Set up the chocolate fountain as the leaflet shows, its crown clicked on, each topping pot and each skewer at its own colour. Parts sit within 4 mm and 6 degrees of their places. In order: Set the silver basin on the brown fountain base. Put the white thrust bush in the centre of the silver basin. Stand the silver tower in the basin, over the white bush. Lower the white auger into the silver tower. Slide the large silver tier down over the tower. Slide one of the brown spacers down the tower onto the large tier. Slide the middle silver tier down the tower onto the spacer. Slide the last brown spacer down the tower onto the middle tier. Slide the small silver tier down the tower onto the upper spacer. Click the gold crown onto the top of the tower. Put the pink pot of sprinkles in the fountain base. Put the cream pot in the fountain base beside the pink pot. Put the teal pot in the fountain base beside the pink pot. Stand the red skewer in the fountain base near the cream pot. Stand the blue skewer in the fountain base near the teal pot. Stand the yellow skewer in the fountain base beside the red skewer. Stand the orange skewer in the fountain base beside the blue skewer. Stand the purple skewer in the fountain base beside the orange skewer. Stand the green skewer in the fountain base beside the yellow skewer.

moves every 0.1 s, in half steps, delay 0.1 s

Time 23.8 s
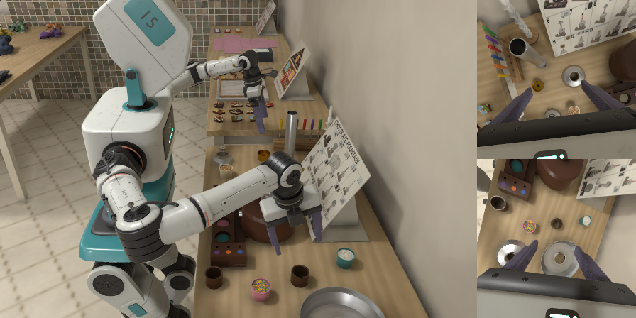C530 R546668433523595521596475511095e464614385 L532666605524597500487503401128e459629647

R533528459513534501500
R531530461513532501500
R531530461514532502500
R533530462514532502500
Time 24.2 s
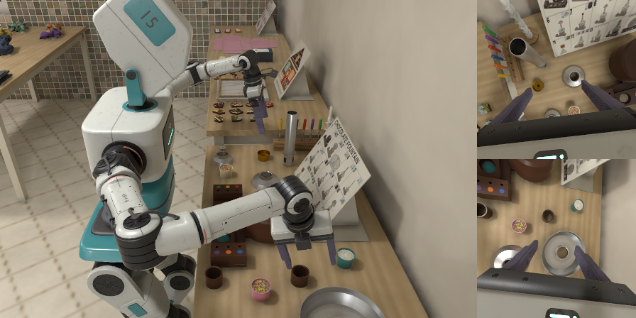C530 R553675424527593525596477483095e463618385 L532666605524597500487503401128e459629647

R531532464514532502500
R530534465514532502500
R533536465514532502500
R532538467516532504500
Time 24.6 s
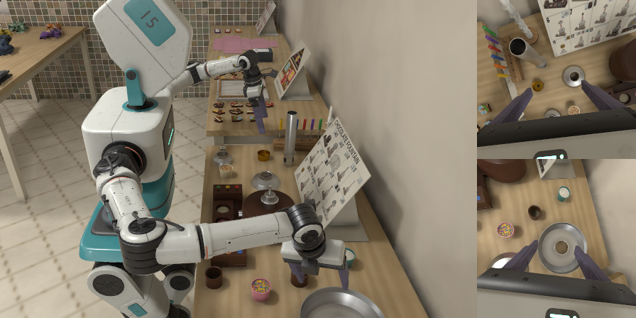C530 R560683416531591528589483457095e465620385 L532666605524597500487503401128e459629647

R530540471516532504500
R529542475516532504500
R528546479516530504500
R525548485516530504500
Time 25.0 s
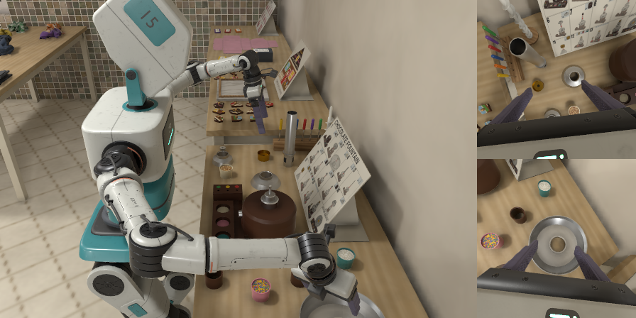C530 R566692410535588532576493436095e468624386 L532666605524597500487503401128e459629647

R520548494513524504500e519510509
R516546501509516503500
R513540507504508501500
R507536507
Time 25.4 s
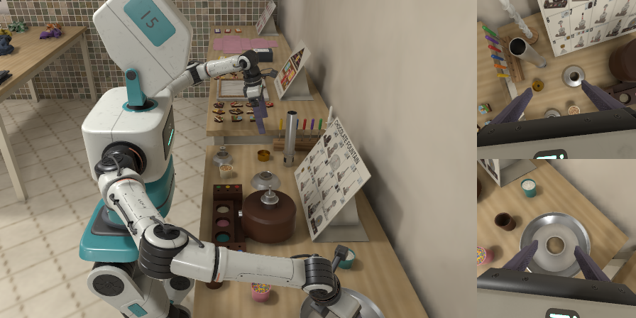C530 R570703410537587533567500426095e472627388 L532667605524597500487503401128e459629647

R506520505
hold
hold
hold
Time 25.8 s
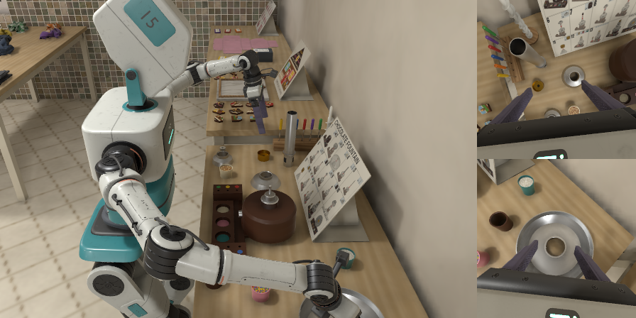C530 R571705410537587533567500426095e473628389 L532666605524597500487503401128e459629647

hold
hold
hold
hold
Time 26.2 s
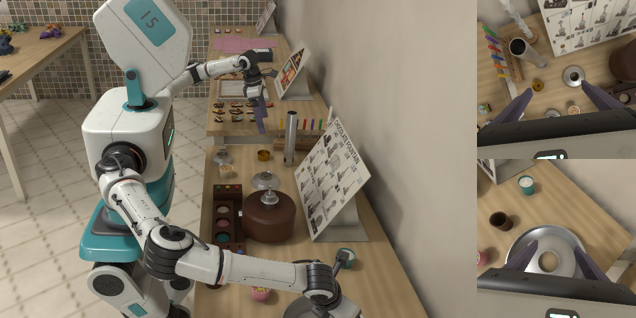C530 R571705410537587533567500426095e473628389 L532666605524597500487503401128e459629647

hold
R499498499
R500486494499500501500
R497470489495500506500
R477454481490500510500
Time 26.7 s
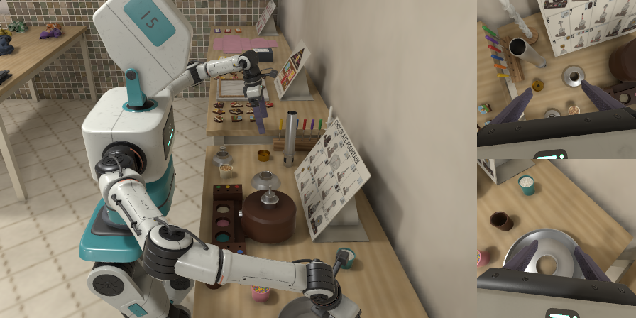C530 R570703409536588532567500426095e473626389 L532666605524597500487503401128e459629647

R455450474488500513500
R447490477488500513500
R450536489489500512500
R472552498
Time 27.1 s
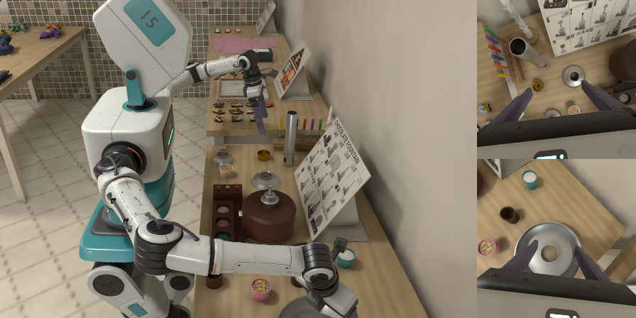C530 R561698405528593524567499426095e468623386 L532666605524597500487503401128e459629647

R494542503
R503522503
R501506501
hold
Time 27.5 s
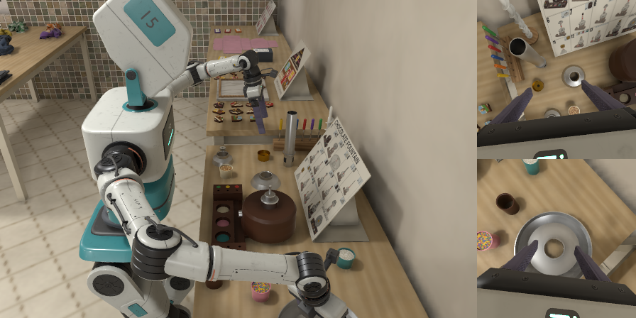C530 R559705405526594523567499426095e468625386 L532666605524597500487503401128e459629647

hold
hold
R501510501
R503522503
R504536504
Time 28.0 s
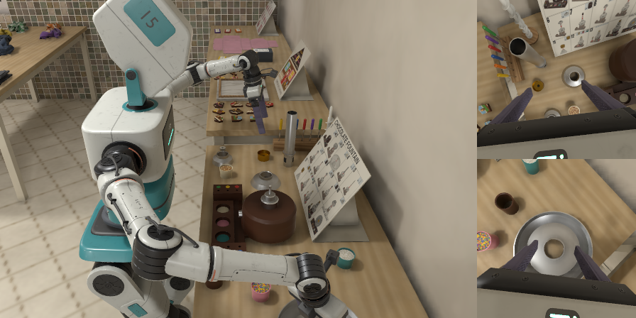C530 R559708405526594523567499426095e469626387 L532666605524597500487503401128e459629647

R506544505499498501500
R507540507
R506534505500500500500
R504528504
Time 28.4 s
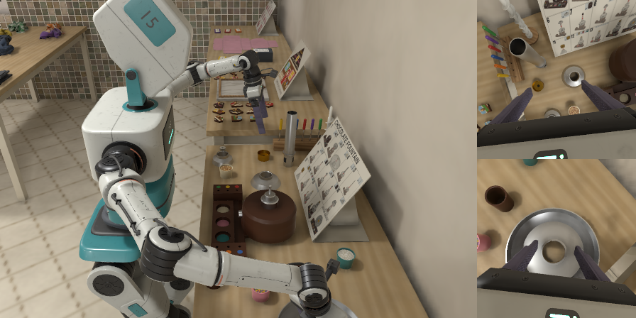C530 R561717407525594523567500426095e472629389 L532667605524597500487503401128e459629647

R503520503
R501510501
hold
hold
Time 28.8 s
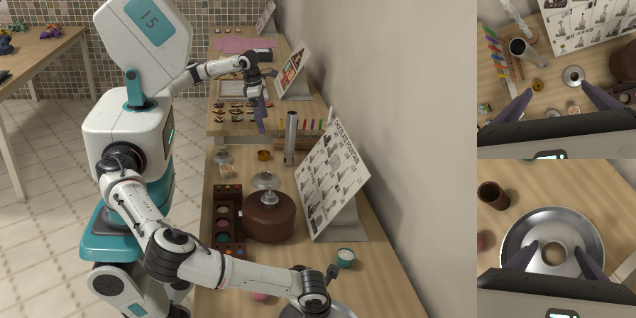C530 R561719407526594523567500426095e473630389 L532666605524597500487503401128e459629647

R500500500500500500460
R500500500500500500460
R500500500500500500460
hold
R500500500500500500460
R501500499500500500490
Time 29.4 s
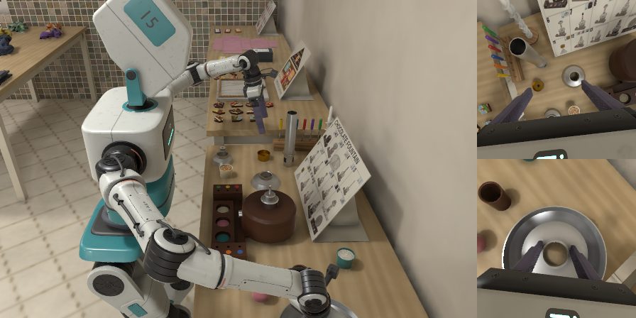C530 R561719407526594523567500426071e473630389 L532667605524597500487503401128e459629647

R500500500500500500490
R500500500500500500490
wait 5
R500484500e500486497
R499464504
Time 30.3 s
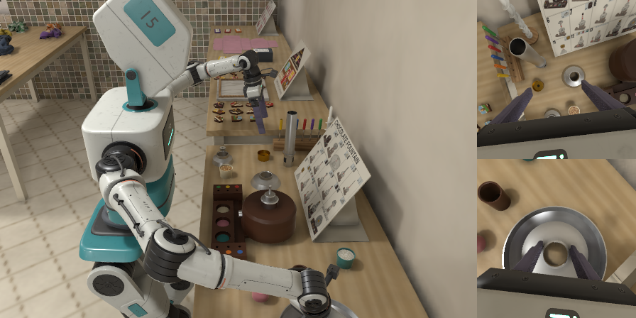C530 R561719407525594523567500426071e473629389 L532666605524597500487503401128e459629647

R498434523
R490418543
R483420564
R480432580
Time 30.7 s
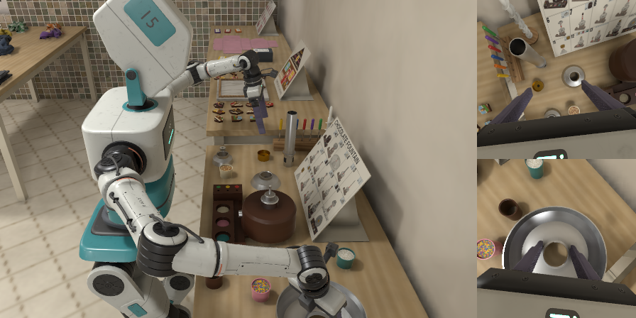C530 R559703416526594523567499426071e469623387 L532666605524597500487503401128e459628647

R478440587
R477444591
R476448593e510474510
R474450591e515470514
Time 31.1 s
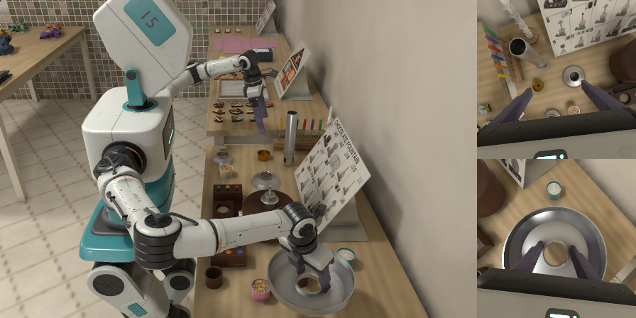C530 R554691436526594523567499426071e470618388 L532667605524597500487503401128e459629647

R473450590e517470516
R474448591e522470521
R473450593e526472525
R473452593e528470529
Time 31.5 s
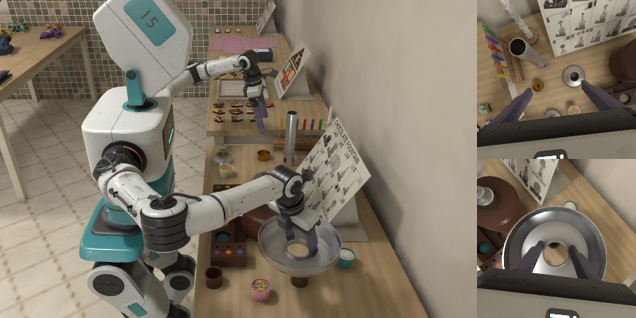C530 R549680457526594523567499426071e474611392 L532666605524597500487503401128e459628647

R473454593e531464537
R474458594e534462543
R476466598
R477472600
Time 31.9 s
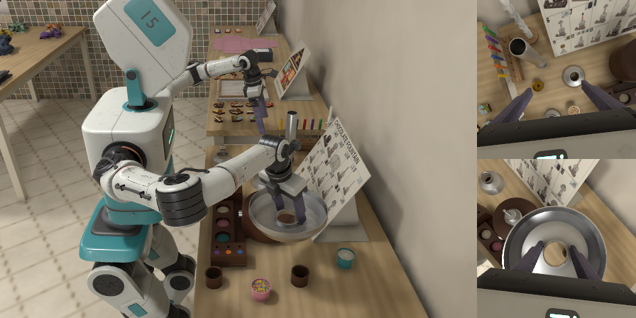C530 R543672478526594523567500426071e482603402 L532666605524597500487503401128e459628647

R477480603
R479486604
R479494604e539472578
R479502601e535476580
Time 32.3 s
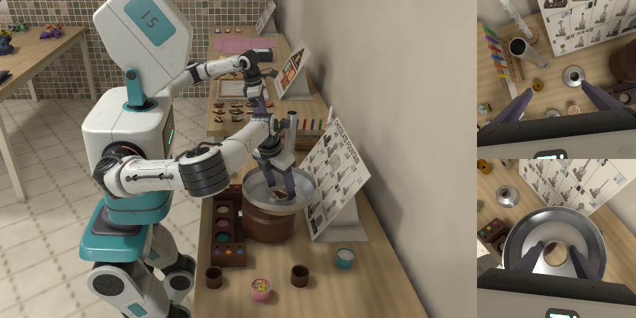C530 R539669501525594523567500426071e492597418 L532667605524597500487503401128e459628647

R481506590e529486574
R484508573e523494563
R490506546e514498538
R496500518e505498515
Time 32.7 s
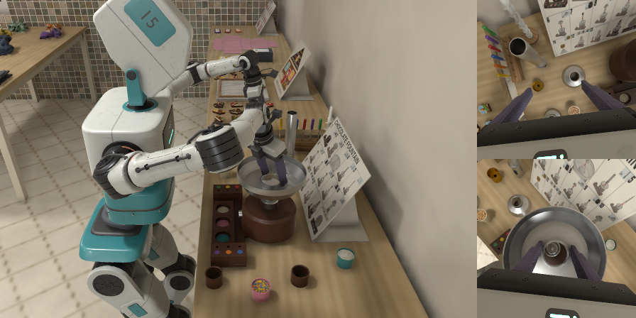C530 R535671518526594523567500426071e497595431 L532667605524597500487503401128e459629647

R499498504
hold
hold
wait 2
R500512500
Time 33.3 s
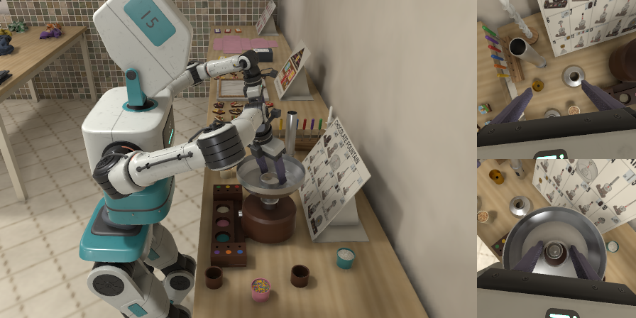C530 R535671518526594523567500426071e497595432 L532667605524597500487503401128e459629647

R501530501
R500550503
R500560503
R502552504
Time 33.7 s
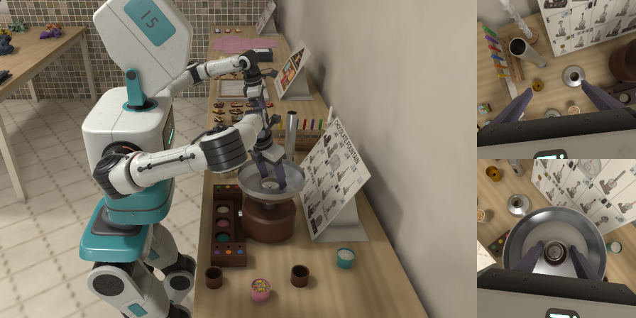C530 R536680519526594523567500426071e500599433 L532667605524597500487503401128e459629647

R501540501
R500528500
R497524500
R497524500
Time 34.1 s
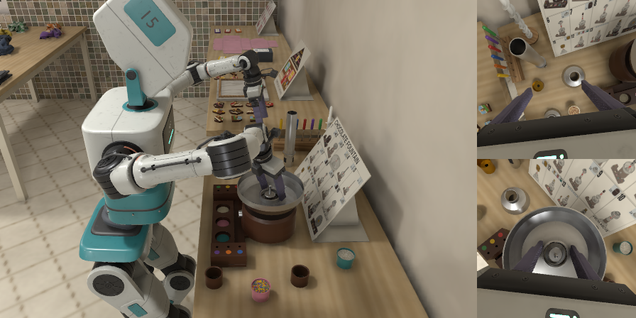C530 R536689519526594523567500426071e502603434 L532667605524597500487503401128e459629647

R500526500
R500518500e503502508
R500508500
hold
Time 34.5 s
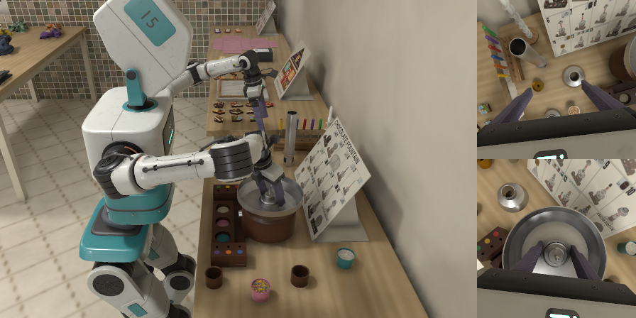C530 R536694519526594523567500426071e503604435 L532666605524597500487503401128e459628647

R499500499
hold
hold
R500502500499500501519 L493508513500496497460
L484520529498492493460
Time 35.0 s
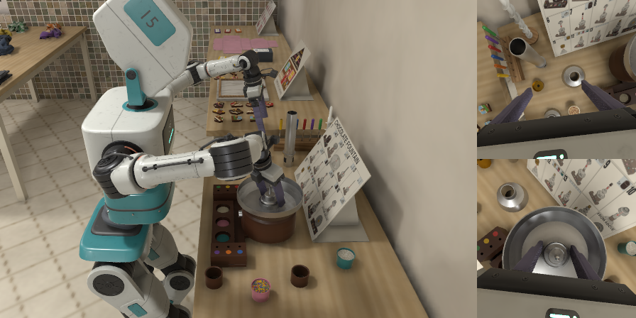C530 R536694519525594523567500426071e503604436 L531667606525597500488503401128e457629648

R500502500500500500500 L472534550498486487460
L464546568498480482460
L460552578498478479460
R499496499 L456552579499478480470
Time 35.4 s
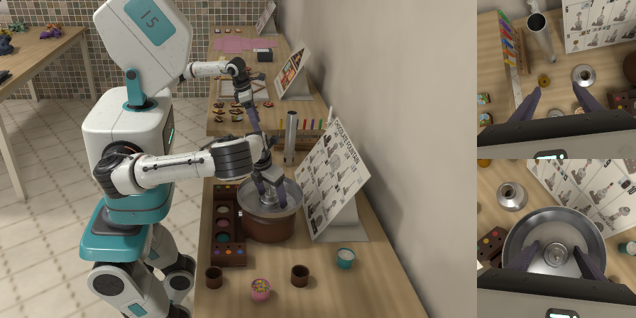C530 R536695519525594523568500426090e503604435 L524677620537593503503502400062e434627653

R497484497 L445552572501478482500
R496466496 L432548563501480482500e369468478
R493444493 L422542556501480482500
R488430486500500500489 L418540552501480484500
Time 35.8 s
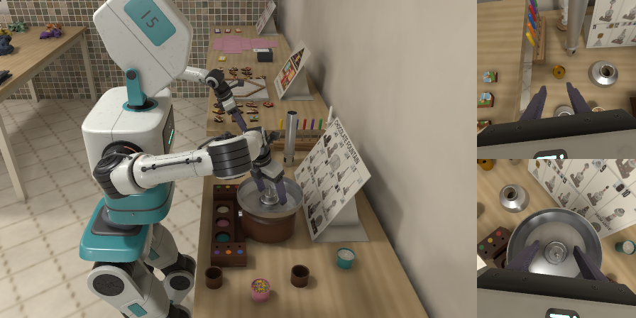C530 R535687518525594523567500426090e501601433 L510688635549586511519501402052e405620648

R483434465501496499500 L415540549502482486500
R480448440503490497500 L414540548504484484500
R475468421504488496500 L415542546504484487500e411492440
R473486409505486494500 L422544545503484489500e423510444
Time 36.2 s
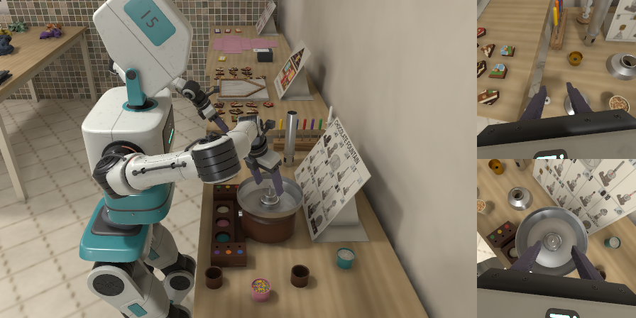C530 R530675506527593527572500430079e492598417 L491697646557580520532501405052e383615636

R470502406507484496500 L447554538503488491500
R468514409506484497500e425538399 L475560526503492494500
R468532415506484497500e421548409 L499552516
R467548422506484497500e420560419 L510538510
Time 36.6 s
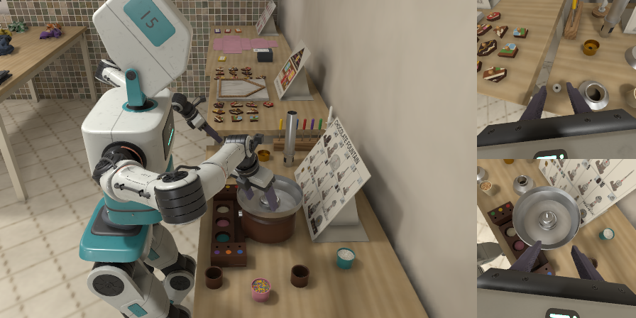C530 R523678486527590535580500440079e475607394 L484709653560576524538500408052e377624632

R468558426507482496500e417566433 L507520504
R473560436507484496500 L501506501
R480546451503488497500 L500500500
R486530468501492499500
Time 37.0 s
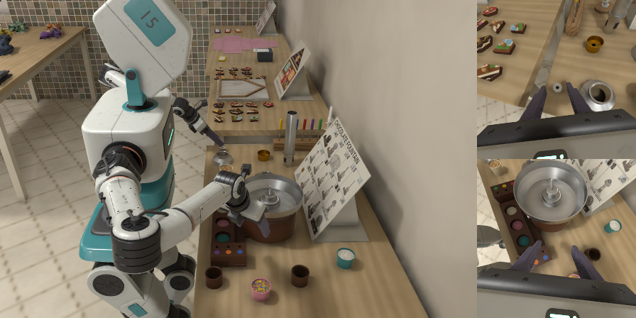C530 R517690472525587543586500450079e458620382 L485712653559577524538500408052e378626633

R492516485
hold
hold
hold
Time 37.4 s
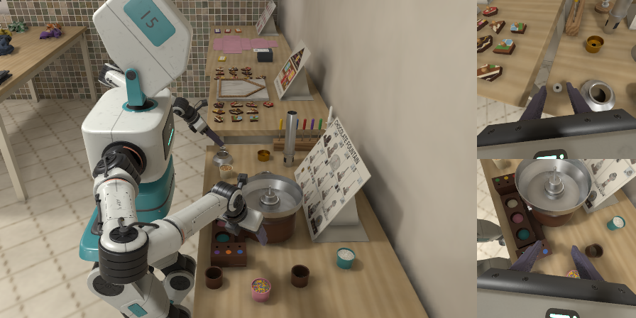C530 R516692470525587543587500451079e455621381 L485712653559577524538500408052e378626634

R503500500500498500500
hold
R500500500
hold
